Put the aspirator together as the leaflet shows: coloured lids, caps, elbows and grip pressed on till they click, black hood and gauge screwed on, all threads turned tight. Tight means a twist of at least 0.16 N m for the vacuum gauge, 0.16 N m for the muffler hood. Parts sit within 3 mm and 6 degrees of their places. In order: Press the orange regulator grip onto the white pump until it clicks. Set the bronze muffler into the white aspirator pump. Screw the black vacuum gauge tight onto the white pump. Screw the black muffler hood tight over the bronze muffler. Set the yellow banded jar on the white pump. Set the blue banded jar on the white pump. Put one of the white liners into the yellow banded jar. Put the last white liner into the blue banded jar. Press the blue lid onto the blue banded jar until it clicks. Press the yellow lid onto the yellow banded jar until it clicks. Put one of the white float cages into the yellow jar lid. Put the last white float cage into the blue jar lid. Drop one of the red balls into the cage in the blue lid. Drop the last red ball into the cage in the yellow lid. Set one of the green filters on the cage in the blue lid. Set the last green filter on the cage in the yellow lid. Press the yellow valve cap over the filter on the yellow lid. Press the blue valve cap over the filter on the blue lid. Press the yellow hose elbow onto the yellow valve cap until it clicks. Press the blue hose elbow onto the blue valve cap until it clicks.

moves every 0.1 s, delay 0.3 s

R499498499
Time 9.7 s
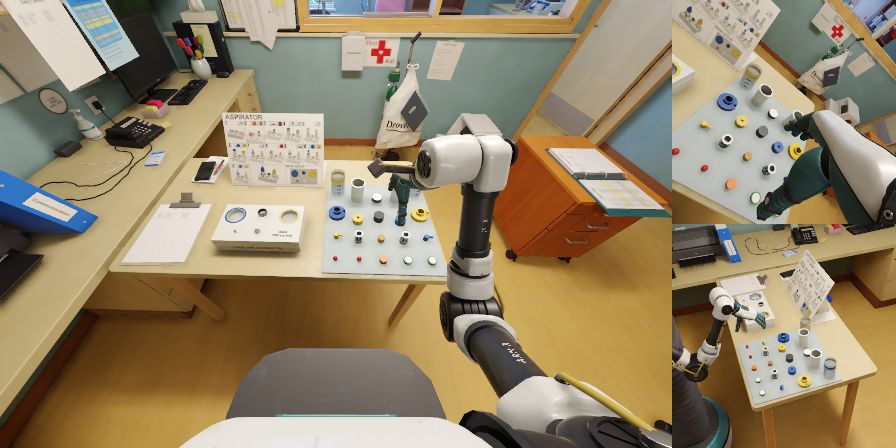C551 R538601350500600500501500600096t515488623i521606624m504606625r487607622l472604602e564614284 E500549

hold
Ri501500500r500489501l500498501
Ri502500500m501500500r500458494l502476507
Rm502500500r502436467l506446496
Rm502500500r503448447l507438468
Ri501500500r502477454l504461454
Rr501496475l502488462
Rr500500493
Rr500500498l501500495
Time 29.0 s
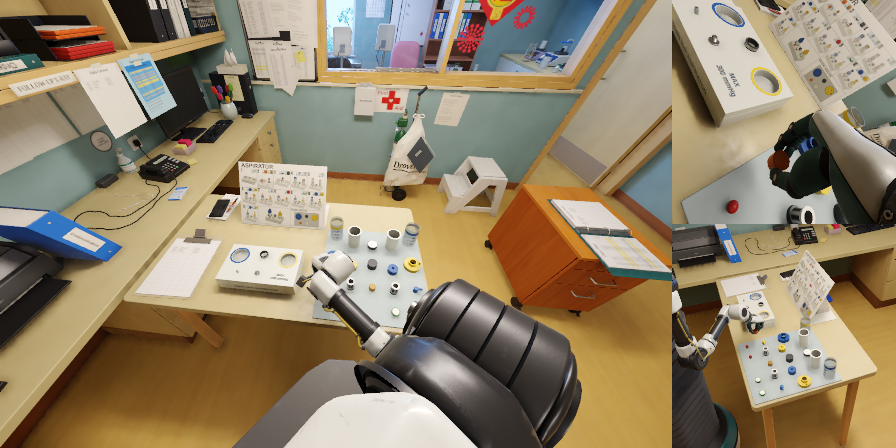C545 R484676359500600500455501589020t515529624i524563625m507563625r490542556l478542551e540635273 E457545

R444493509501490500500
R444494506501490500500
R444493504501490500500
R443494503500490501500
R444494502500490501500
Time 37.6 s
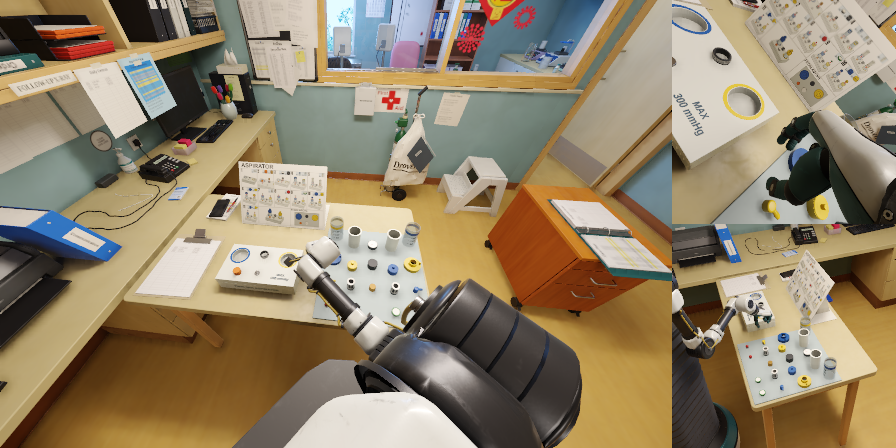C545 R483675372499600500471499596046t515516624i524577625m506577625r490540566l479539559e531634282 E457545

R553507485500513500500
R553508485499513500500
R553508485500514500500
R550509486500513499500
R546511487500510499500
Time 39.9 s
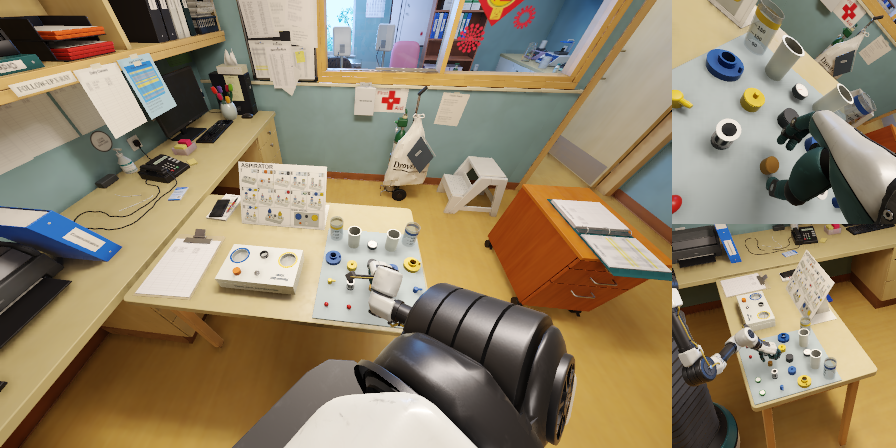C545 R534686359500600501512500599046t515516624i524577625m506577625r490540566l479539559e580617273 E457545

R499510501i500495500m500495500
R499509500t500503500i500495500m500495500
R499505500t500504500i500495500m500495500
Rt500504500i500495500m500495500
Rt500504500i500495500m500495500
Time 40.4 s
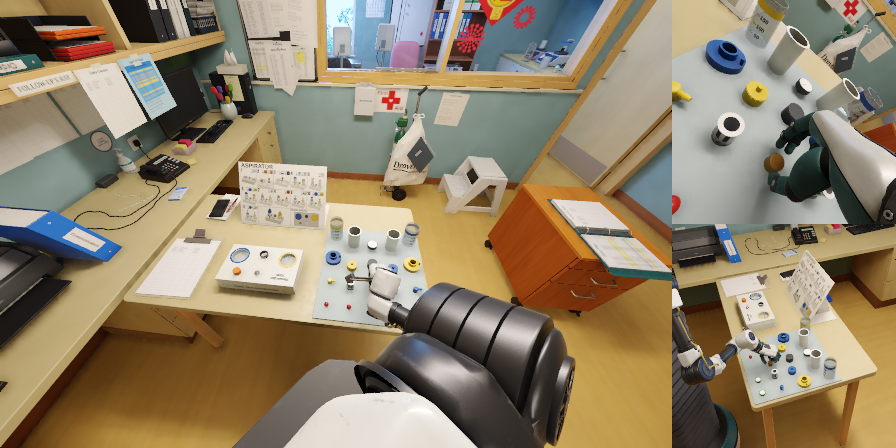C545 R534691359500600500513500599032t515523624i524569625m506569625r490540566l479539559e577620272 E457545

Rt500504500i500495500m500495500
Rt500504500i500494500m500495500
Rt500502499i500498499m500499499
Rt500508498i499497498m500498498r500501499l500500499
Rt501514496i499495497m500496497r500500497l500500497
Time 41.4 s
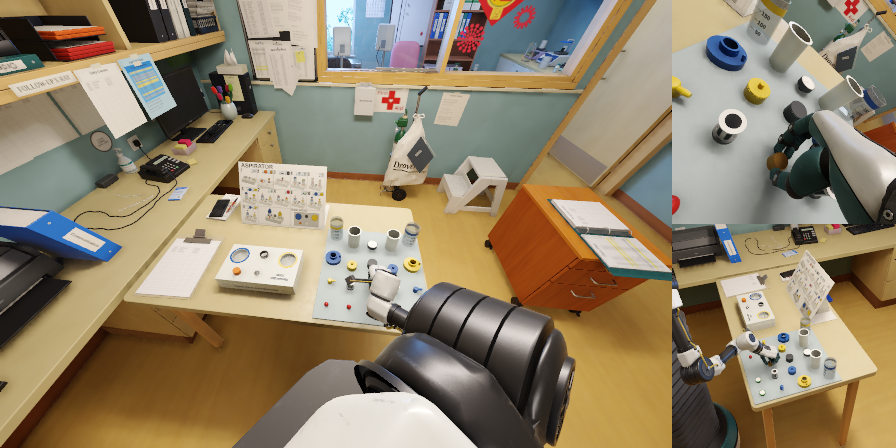C545 R534693359500600500513500599018t515529624i524562625m506562625r490540563l479539557e576621271 E457545

R478464506500497500500r500500497l500500498
R464463510500494500500
R453468512500493500500
R446474514500492500500r499501498l500501499
R445478514499492500500
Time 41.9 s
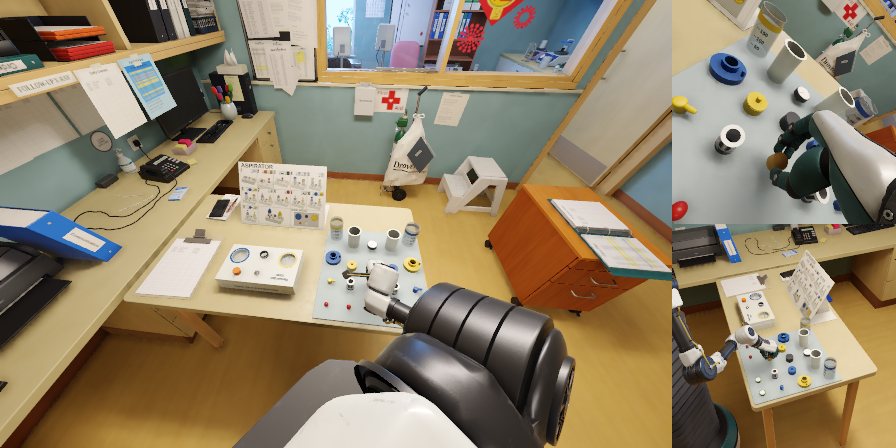C545 R530683360500600500511500599018t515529624i524562625m506562625r490540559l479540554e578619274 E457545

R444480515500491500500
R443482515500492500500
R444485515500492500500t502513496m499493497r500502499l500501499
R443487515500492500500
R443490515500492500500
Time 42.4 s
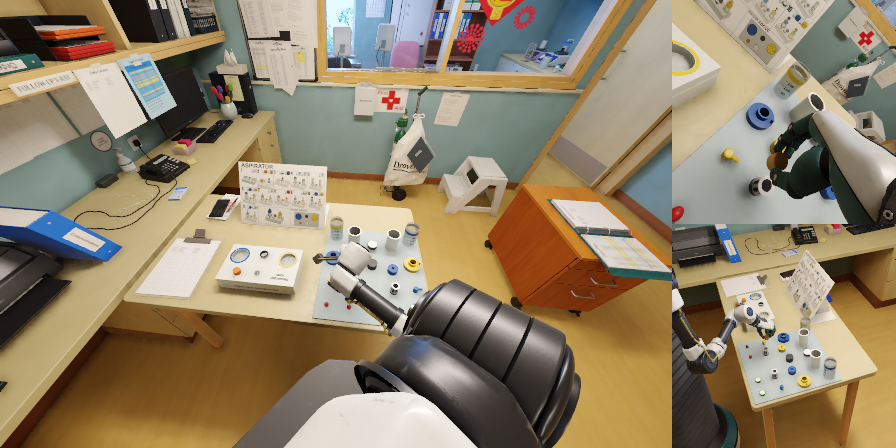C545 R506671367500600500497500600018t515529624i524562625m506562625r490541557l479541552e555630279 E457545

R442492515500492500500
R442495515501492500500
R442498515501492500500
R443501515500492500500
R444502515500492501500
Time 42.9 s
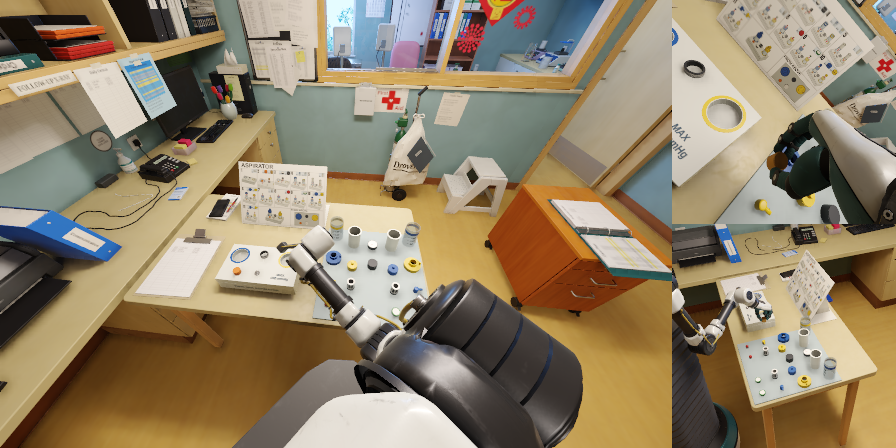C545 R478665375500600499483501599018t516529624i524562625m506561625r490543556l478542551e524633286 E457545

R444503515501492501500
R444505514501492501500
R446507513501493501500
R453508511501495501500
R467509508500497501500
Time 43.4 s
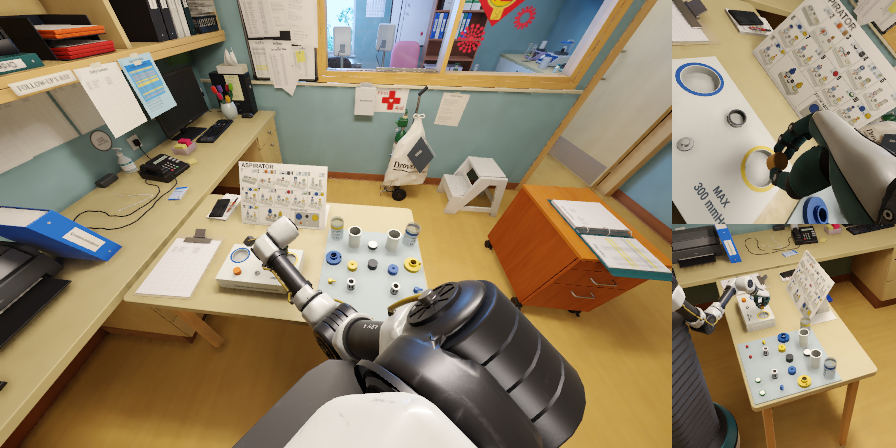C545 R449667384501600499469501595018t516529624i524562625m506561625r490543556l478542551e500625294 E457545

R481508504
R493505501
hold
R501498499501500500500
R501498499
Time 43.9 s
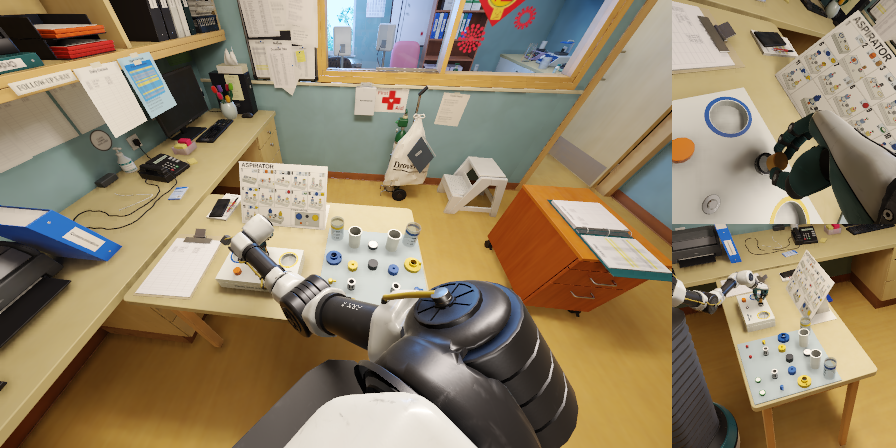C545 R429671389501600499461501592018t516529624i524562625m506561625r490543556l478542551e485612303 E457545

hold
R500500499t500513497
R500501499501500500500
R501504499
R501506499
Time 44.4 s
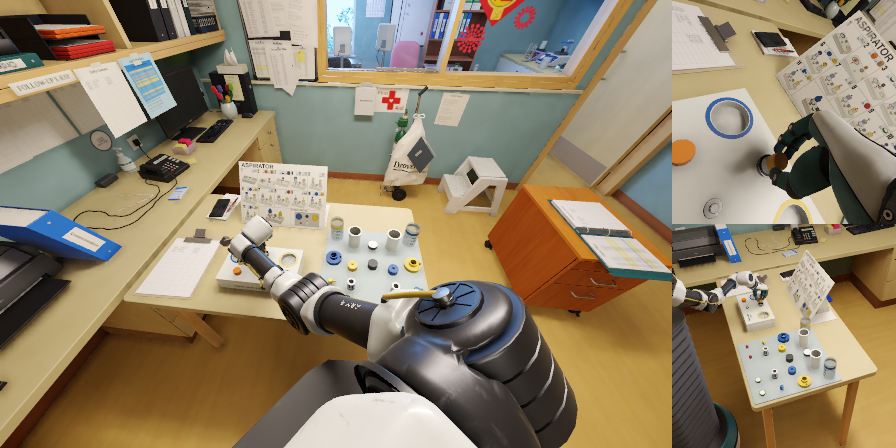C545 R428672390500600499461501592018t516529624i524562625m505561625r490543556l478542551e484611304 E457545

R500506499
R500506499
R500506499
R501505499
R500502498
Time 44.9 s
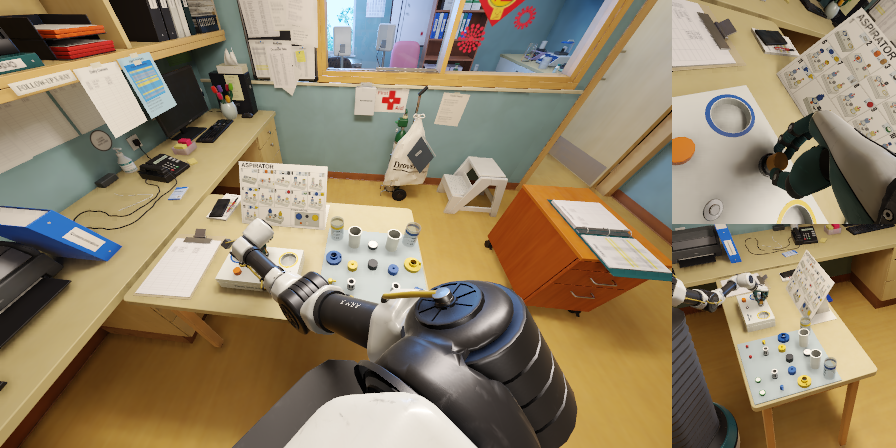C545 R428675390501600500461500592018t515529624i524562625m505561625r490543556l478542551e484611304 E457545

R500500498
R500499498
hold
hold
hold
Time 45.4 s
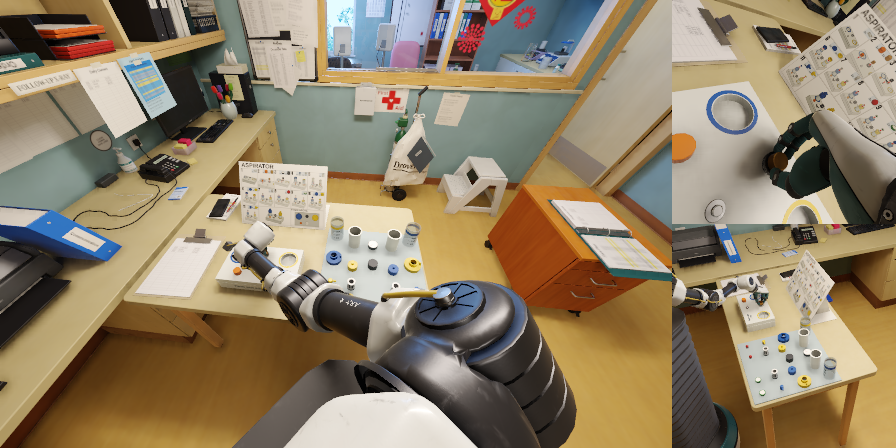C545 R428678390500600500461500592018t515529624i524561625m505561625r490543556l478542551e484610305 E457545

hold
R501498497
hold
R501497497
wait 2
Rt501511497m500495498
Rt500504499i499497499m500498499
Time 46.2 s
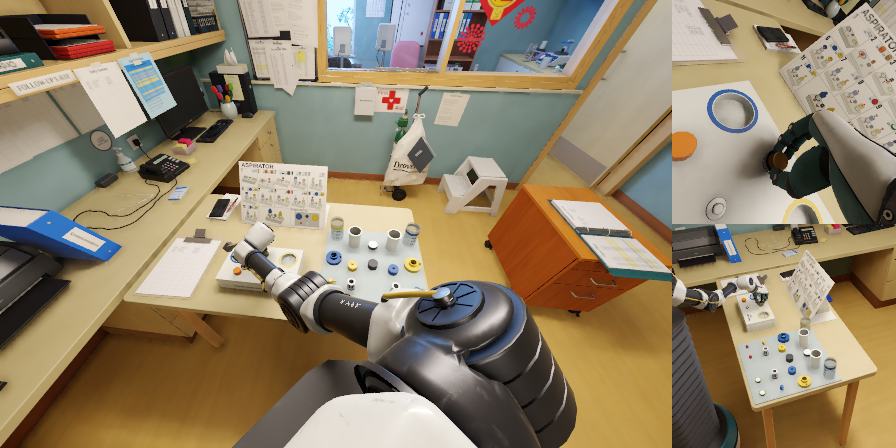C545 R429678389500600500461500592018t515529624i524562625m505561625r490543556l478542551e484611304 E457545

Rt500499500i500501500m500501500
R500496499t500497500i500503500m500503500
R500491499t500495500i500504500m500504500
R502484499t500486500i500515500m500515500r500500503l500499503
R510475501t500482500i500521500m500521500r500499504
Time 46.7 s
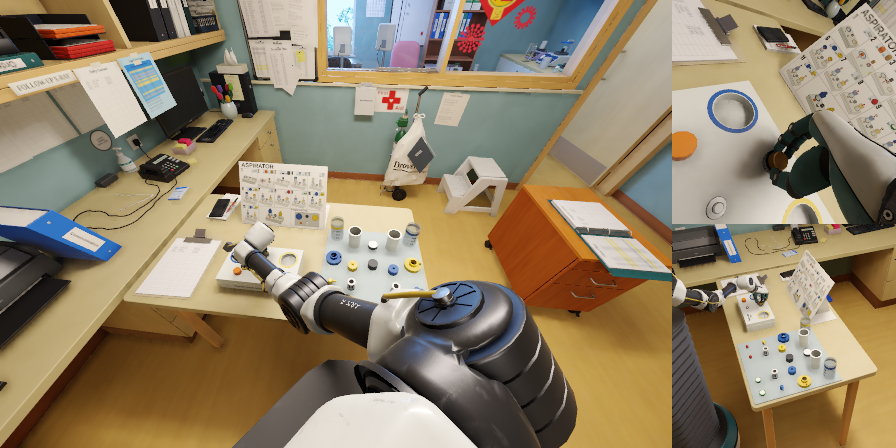C545 R429678389500600500461500592019t515529624i524562625m506562625r490543556l478542551e485611304 E457545

R521469502i500517500r500498507l501498506
R536470506m501509500
R548477507r500500504l500500503
R555483509500500500500r500500502l500500502
R555488509r500500502l500500502
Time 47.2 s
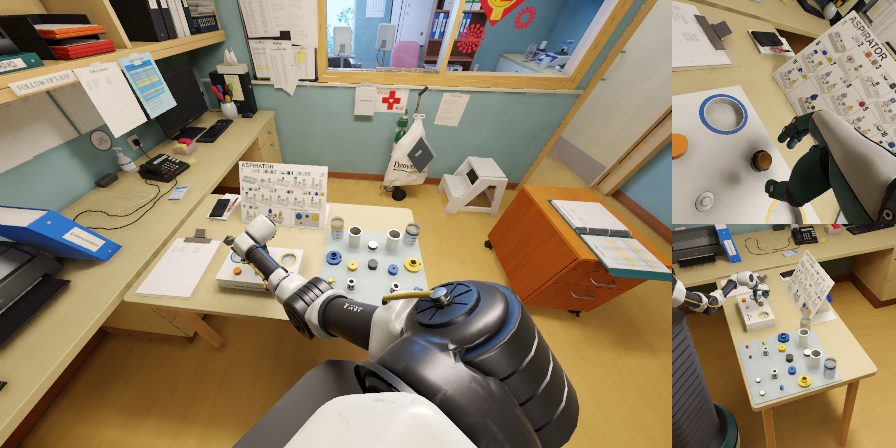C545 R433669390500600500462500592057t515511624i524583626m506583625r490541560l478540554e488615302 E457545

R555491509l501499502
R556493509r500500502
R555493509
R556494509
R555493509
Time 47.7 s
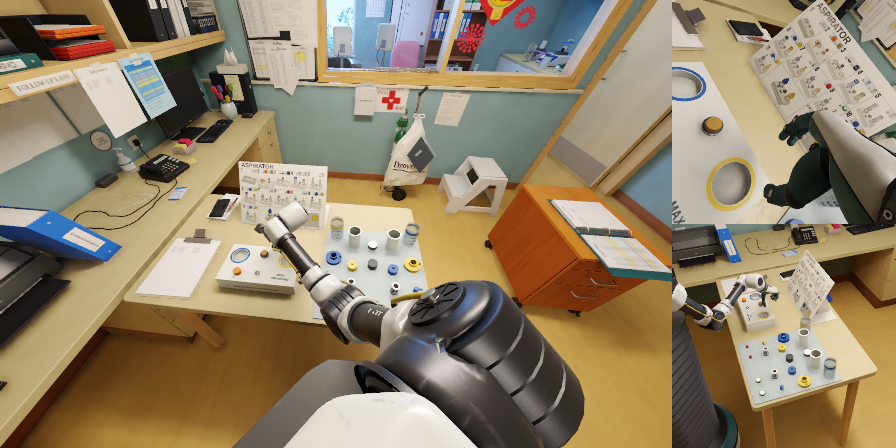C545 R458662395500600501461499592062t515508624i524585625m507585625r490541565l478539559e508624303 E457545

R555494509
R556494509
R556494509
R556494509
R555494509
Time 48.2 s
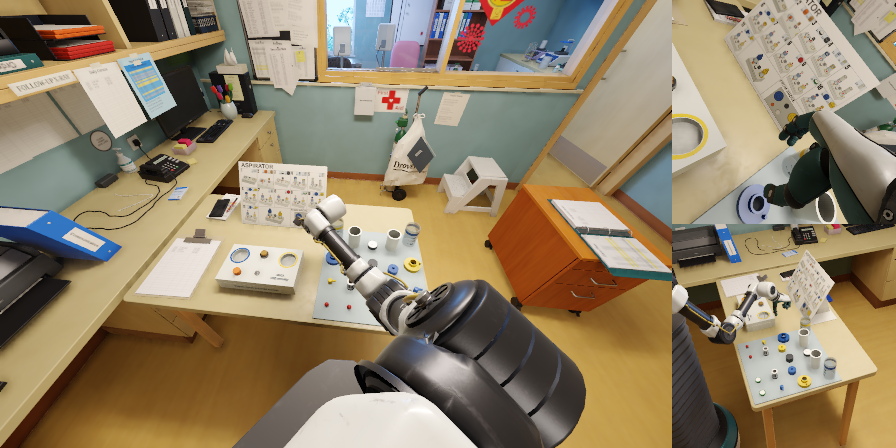C545 R486659399500600501461499592062t515508624i524585625m507585625r490541566l479539560e534624307 E457545

R555498509
R555502510
R553510509
R550518509
R543530507
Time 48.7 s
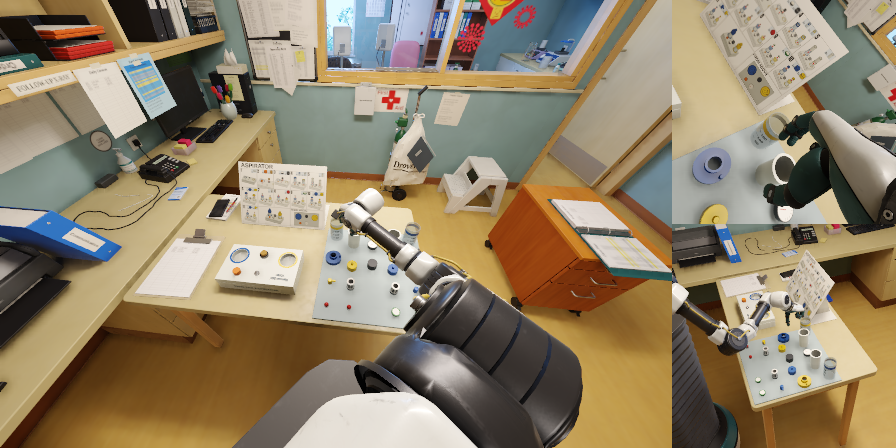C545 R514658404500600501461500592062t515508624i524585625m507585625r490541566l479539560e563612311 E457545

R534539506
R522544503
R511542501
R504533499
R500521499
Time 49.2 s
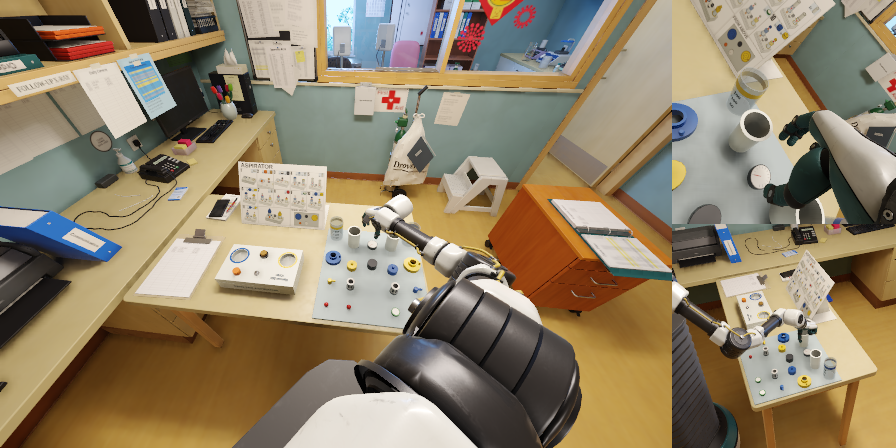C545 R538670408500600500462500592062t515508624i524585625m507585625r490541566l479539560e572605311 E457545

R499509499
hold
hold
hold
hold
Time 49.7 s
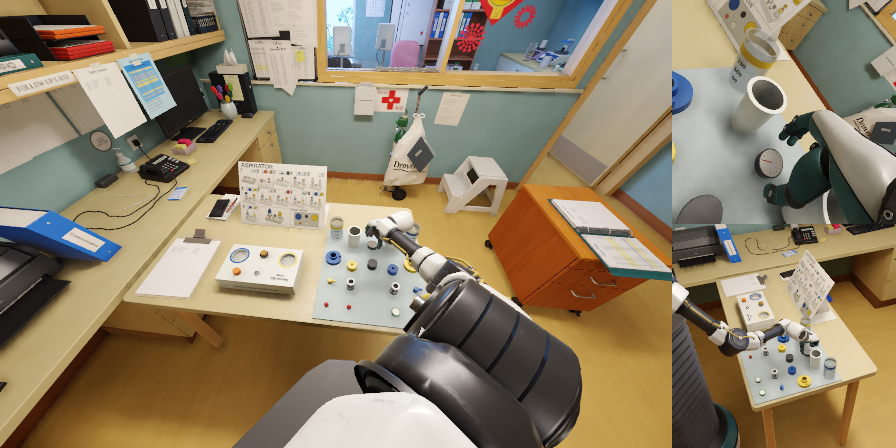C545 R541685409500600500461500592062t515508624i524585625m507585625r490541566l479539560e564611311 E457545

hold
R499498499
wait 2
R498502499t500506500i500495500m500495500
R498506500
R498510500i500495500m500495500
R498511500t500504500i500495500m500495500
R498511498t500504500i500495500m500495500
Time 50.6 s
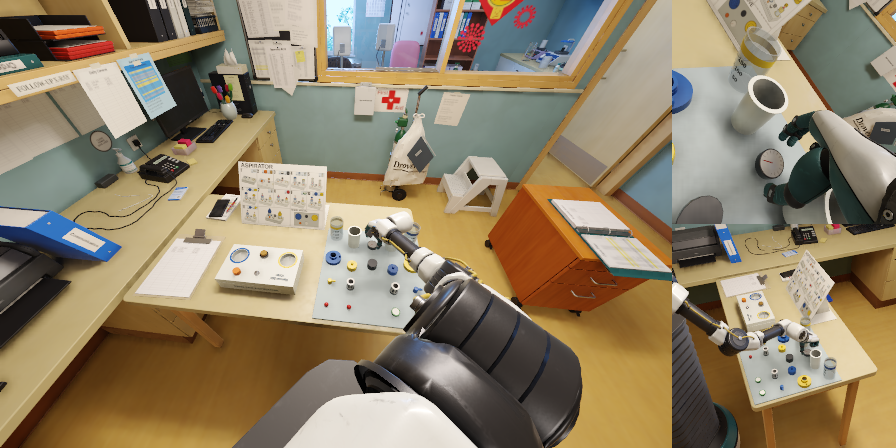C545 R541686409500600500462500592057t515511624i524583625m507583625r490541566l479539560e563612311 E457545

R498509498t500504500i500495500m500495500
Rt500504500i500495500m500495500
R499501499t500504500i500495500m500495500
R499498499t500504500i500495500m500495500
Rt500499500i500495500m500499500
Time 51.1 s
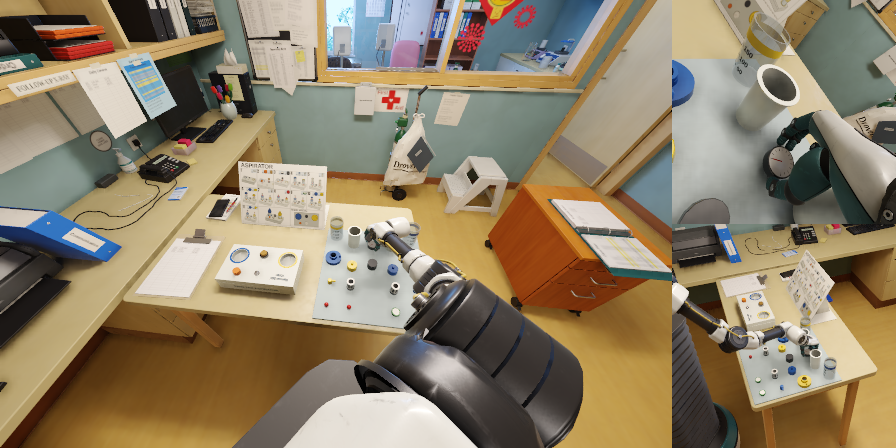C545 R540692409500600500461500592043t515517624i524575625m506575625r490541566l479539560e558614312 E457545

R500498498t500501500i500499500m500499500
Rt501508499i499497499m500496498r500500499l500500499
Rt501516497i499494498m500493497r500500497l500500498
R500497499t502520496i499491498m499490497l501500497
R499492499t501519496r500500497
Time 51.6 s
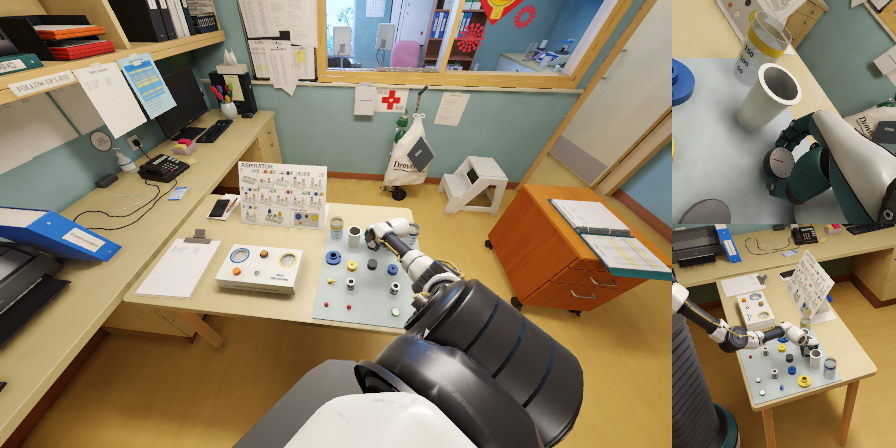C545 R540692409500600500461500592040t515517624i524571626m506572626r490541566l479539560e557614312 E457545

R499484499t501519496i499490498r500500497l501501497
R499470498500499500500
R499458497r500500497l500500498
R493450492r500500497l500500498
R485450484
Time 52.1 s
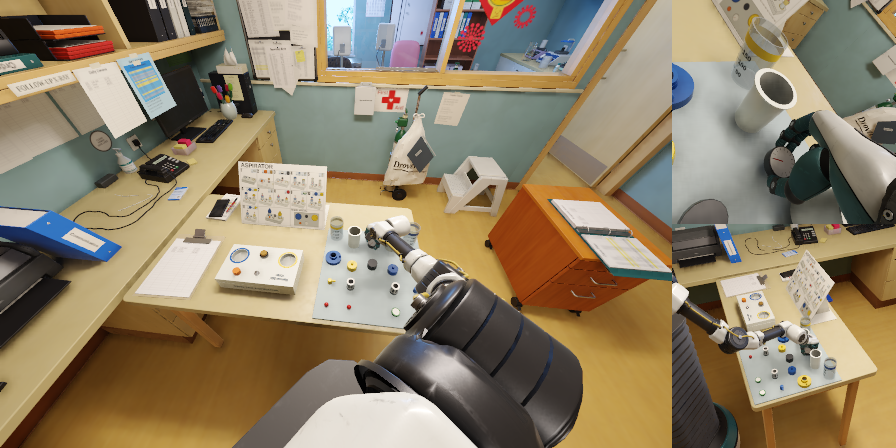C545 R540689409500600500461500592036t515519624i524570625m506571625r490541562l479539556e559613312 E457545

R476454475r500501497l500501498
R470462469
R465470464
R463477462r500501499l500501499
R461483462
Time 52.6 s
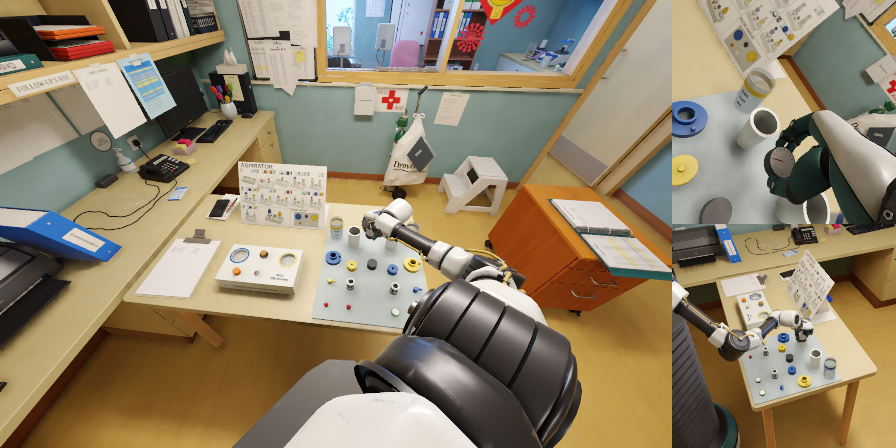C545 R534666402500600501461499592036t515519624i524570625m506571625r490541558l479540553e576603309 E457545

R458487464
R454492468499501500500r499501499l500501499
R450496473
R447502479
R445506484
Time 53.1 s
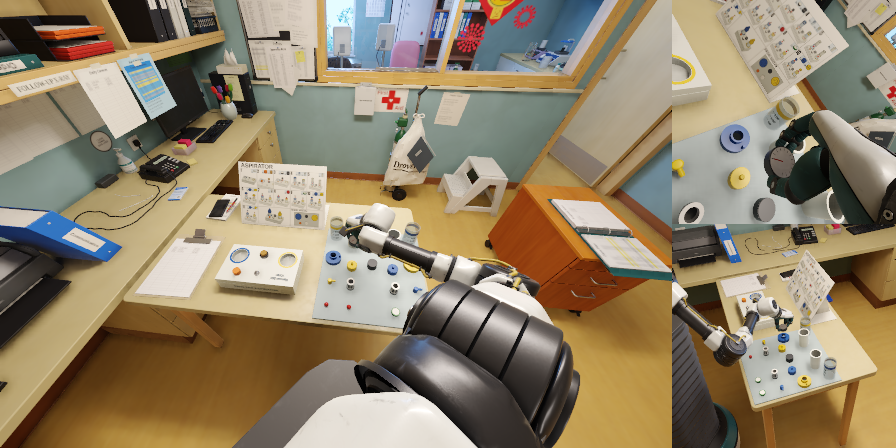C545 R514657385500600501461499592036t515519624i524570625m506571625r490542557l478541551e581603304 E457545

R444510487
R446512489
R450514490
R457514491
R469513493
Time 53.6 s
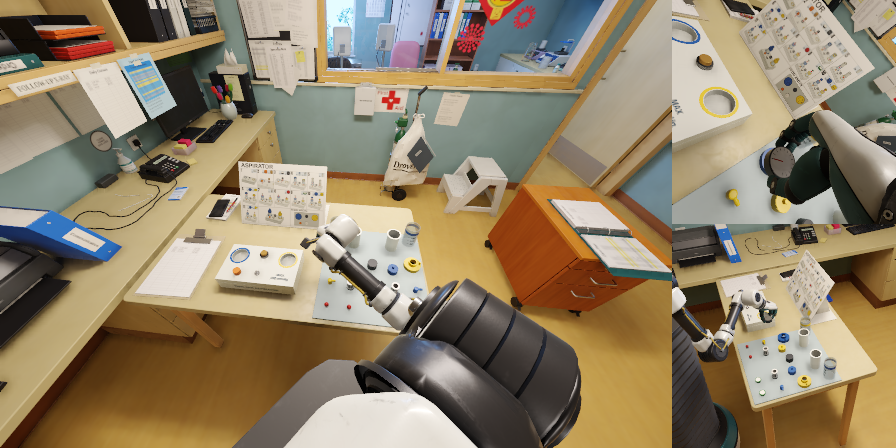C545 R491659377500600500462500592036t515519624i524570625m506571625r490543556l478542551e548629292 E457545

R483510495
R494505498
hold
hold
hold
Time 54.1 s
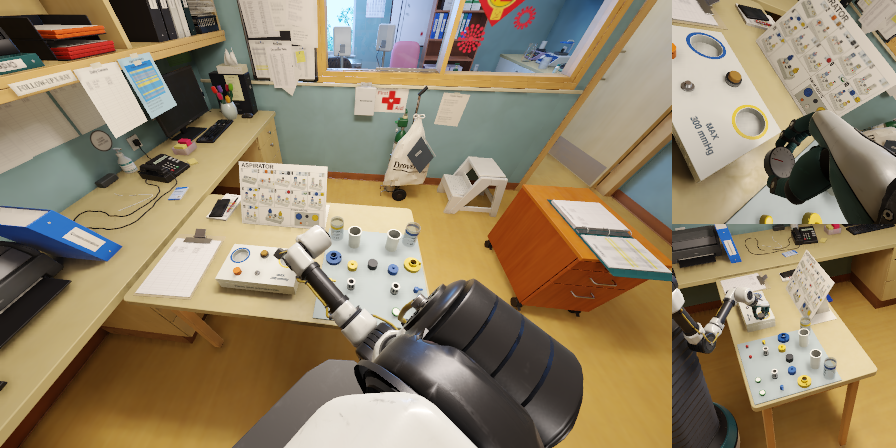C545 R472667373500600500462500592036t515519624i524570625m506571625r490543556l478542551e525634285 E457545

R499498498 B501501500
B505506500
B512517501
R497499499 B521529502
B530540502
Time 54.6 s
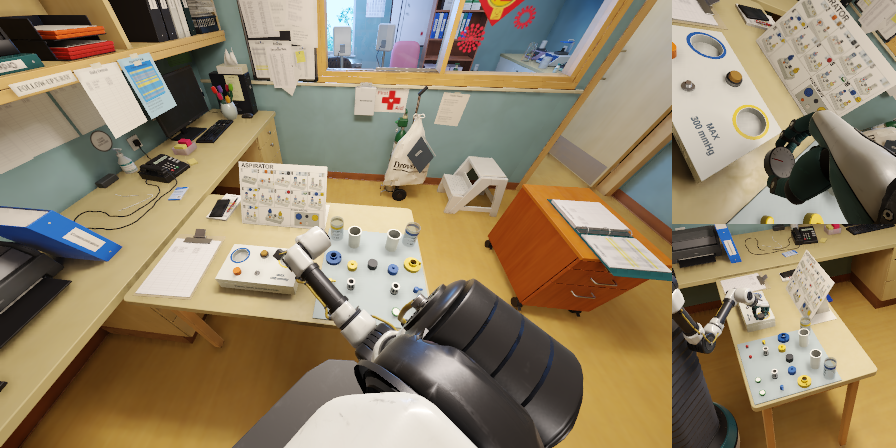C545 R472667373500600500462500592036t515519624i524570625m506571625r490543556l478542551e524634285 E457545

B535546502
B537549502
B536548502
B532544502
B526536502
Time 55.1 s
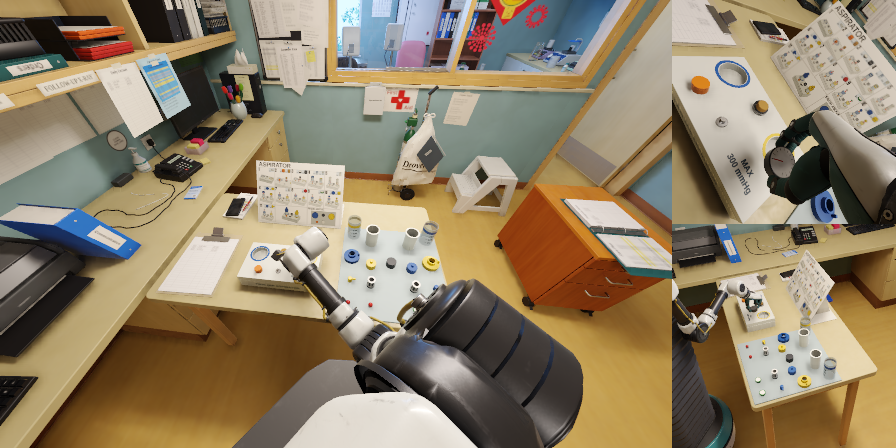C545 R471667373500600500462500592036t515519624i524570625m506571625r490543556l478542551e526634285 E457545

B518525501
B510513501
hold
hold
hold
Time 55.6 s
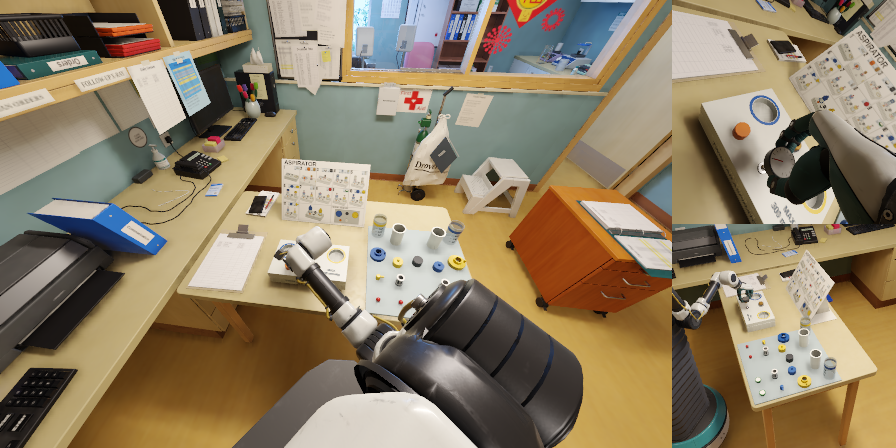C545 R474667373501600500462500592036t515519624i524570625m506571625r490543556l478542551e528634285 E457545

hold
hold
hold
hold
hold
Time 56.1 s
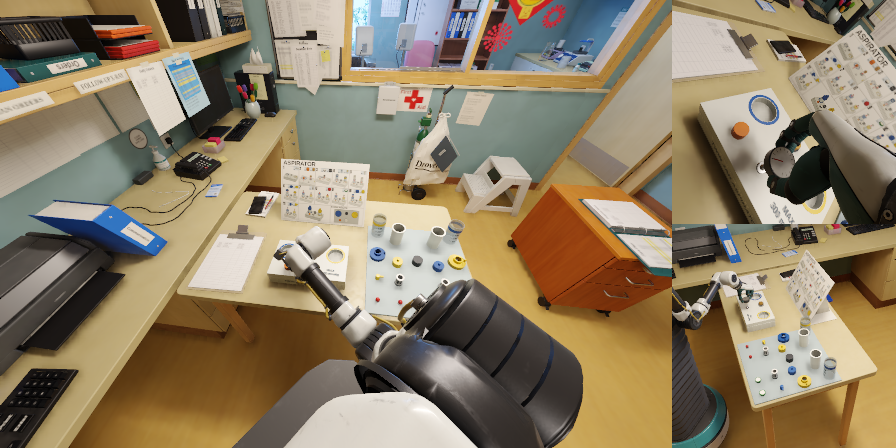C545 R472667373500600500462500592036t515519624i524570625m506571625r490543556l478542551e523634285 E457545

hold
hold
R500501499
R500504499
R500508500
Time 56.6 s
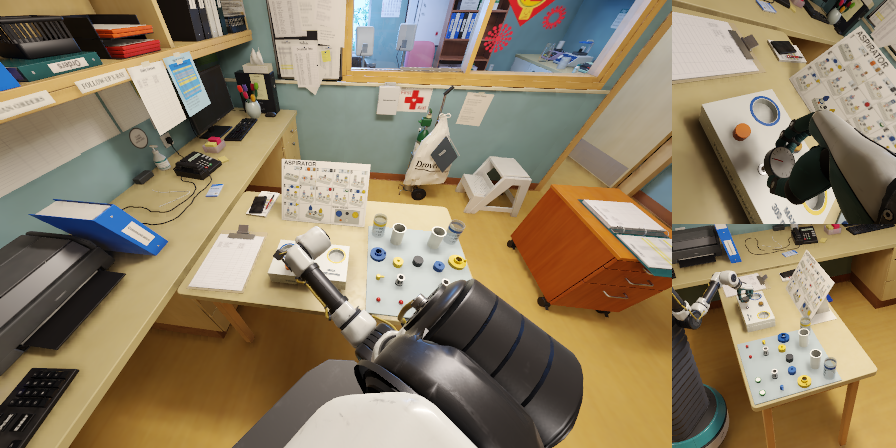C545 R472667373500600500462500592036t515519624i524570625m506571625r490543556l478542551e524634285 E457545

R501510500
R502511501500501500500
R502510500
R500508500
R499507499
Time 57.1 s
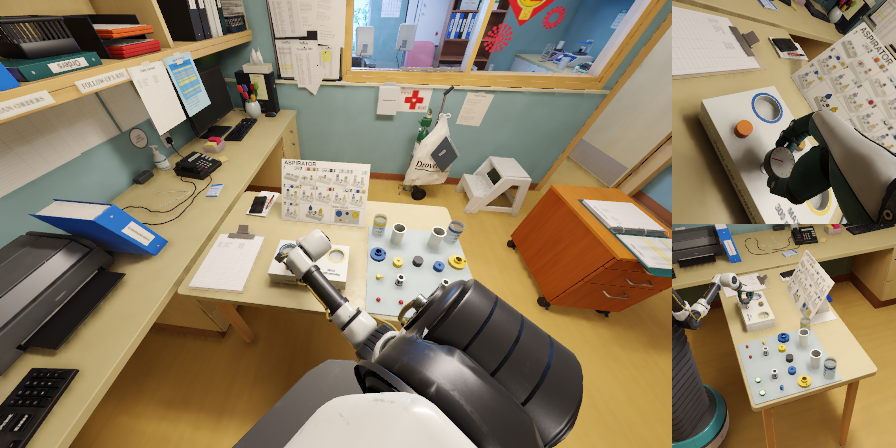C545 R473671373500600500462500592036t515519624i524570625m506571625r490543556l478542551e525634285 E457545

R499506499
R500504499
R500502499
hold
hold
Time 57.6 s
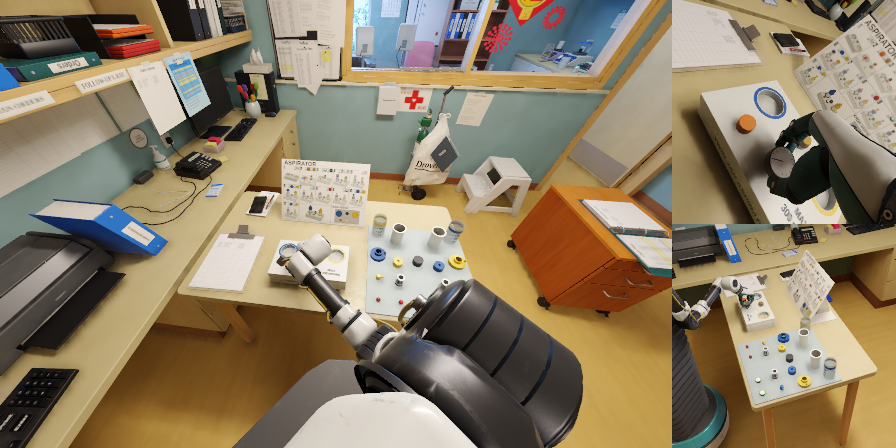C545 R473675374500600500463500593036t515519624i524570625m506571625r490543556l478542551e525634284 E457545

R500499499500508500500
R500499499500519500500
R500500499500535500500
R500500499500547500500
R500500499500554499500t501519496i498490498m501491498
R500500499500556499500
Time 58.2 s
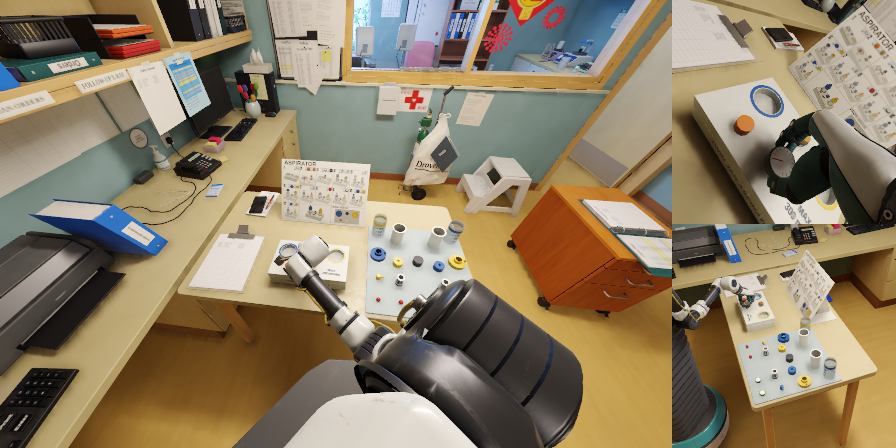C545 R473676374500600500473500596036t515520624i524570625m506571625r490543556l478542551e522634283 E457545

R500500498500556499500
R500500498500557500500
R499500498499557500500
R499500498499553500500
R499499498499535500500
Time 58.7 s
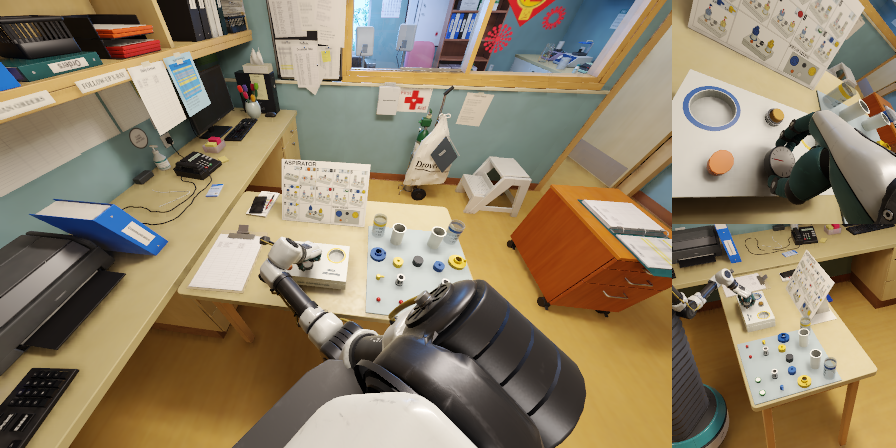C545 R473676374500600500558500581036t514520624i524570625m507572626r490543556l478542551e504630286 E457545

hold
hold
Rt504518496i498489497
hold
R499500498t502509499i499494499m500495499
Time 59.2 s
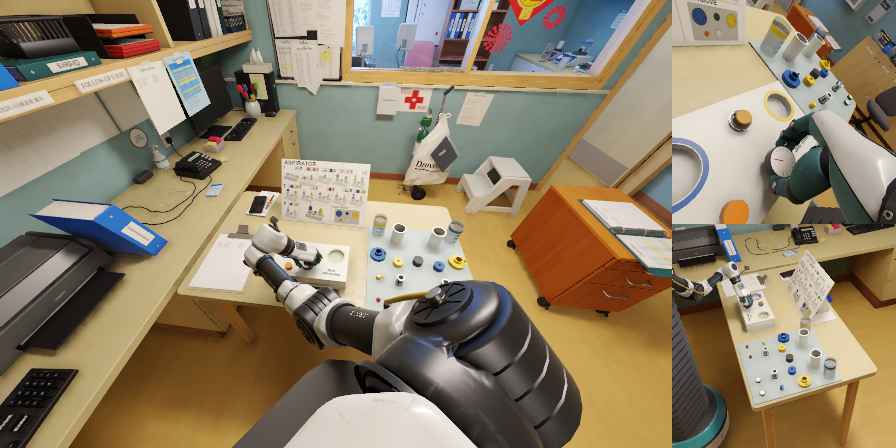C545 R473676374501600501597499525036t513520624i524570626m507572626r490543556l478542551e491619299 E457545

Rt499500500i501500500m500500501
R499500498500498500500t499498500i500502500m500502500
R499500498500495500500t499496500i500504500m500504500
R499500499499483501500t500494500i499508500m500507499r500499502l500499501
R499499499499465501500t500496500i499507500r501497503l501497503
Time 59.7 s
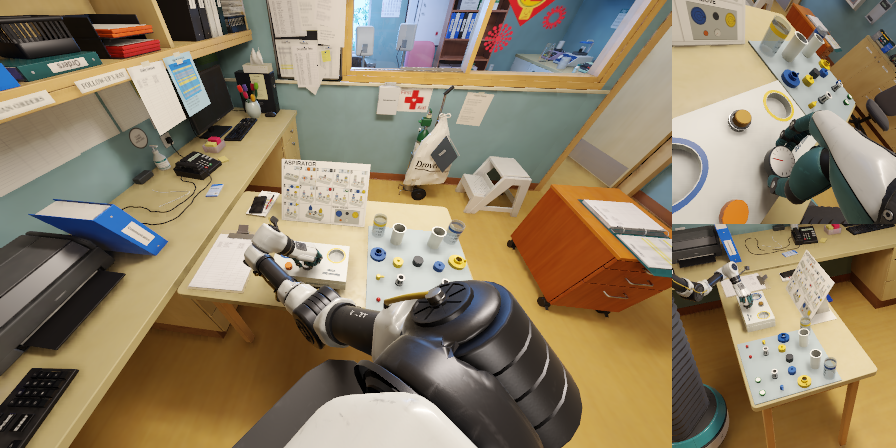C545 R473676374501600501597499525037t514519624i524571626m507573626r490543556l478542551e491619300 E457545

R500498499500452500500t501499500i499504500m499503499r500498506l500499504
R501498498501447500500r500499504l501498504
R501498499501446500500i500499500m499499500r500500503l501499506
R501498499501446500500m500499500r500500502l501499504
R500498499500446500500r500500502l500500503
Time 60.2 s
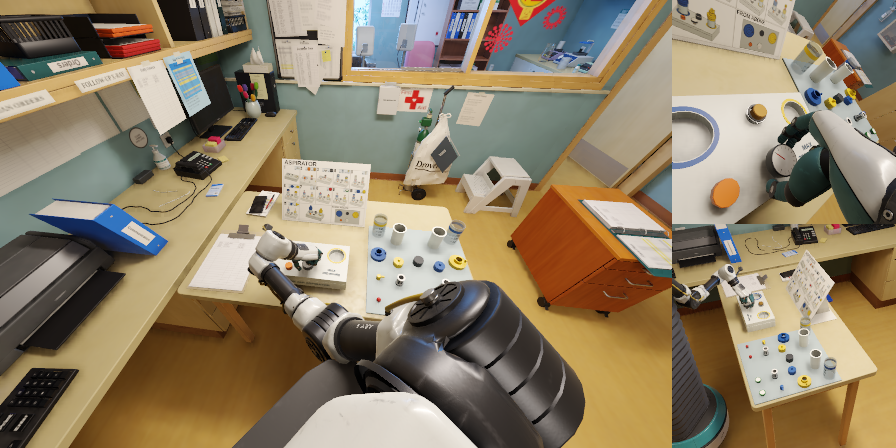C545 R473676374500600499584500555050t514514624i524579626m507580626r490541558l478540553e498626291 E457545

R500498499500446501500r500500502
R499498500500446501500r500500502l500500501
R500498499501445501500r500500502
R500497499501445501500r500500502
R500498499500445501500
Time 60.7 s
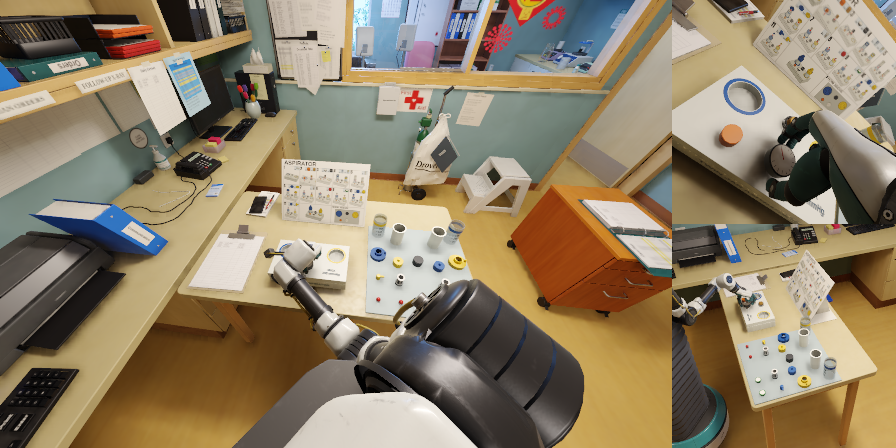C545 R473676374501600499497501600049t515515624i524579626m506579625r490540564l478539559e517634282 E457545

R499498500499446501500
R499498500499447500500
R499497500499446501500
R499497500499446501500
R500497500499445501500
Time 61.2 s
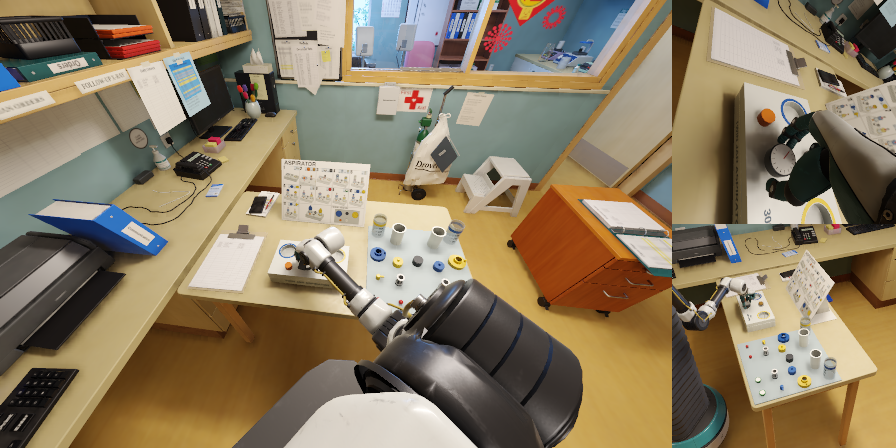C545 R473677373501600500418501557049t515515624i524579626m506579625r490540566l479539559e535631293 E457545

R500497500499445501500
R499496499499448500500
R499496499499453500500
R499497498499458500500
R500497498499473500500
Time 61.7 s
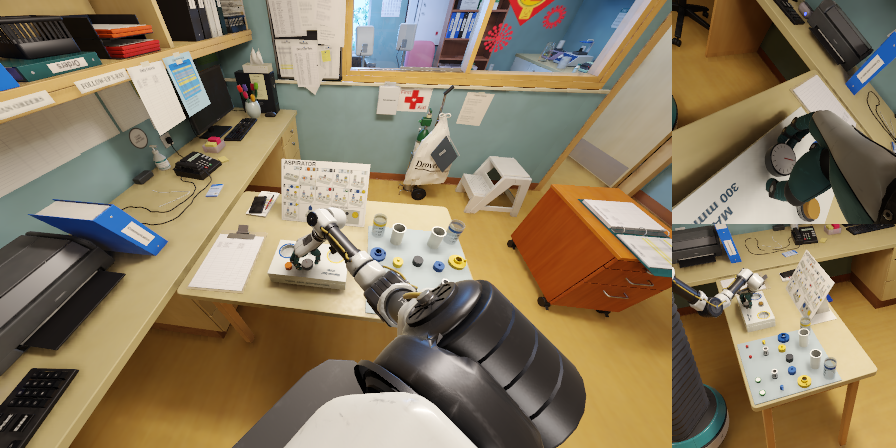C545 R473677374501600501403501476049t515515624i524579626m506579625r490540566l479539559e528620313 E457545

R500496497499488500500
hold
hold
hold
hold
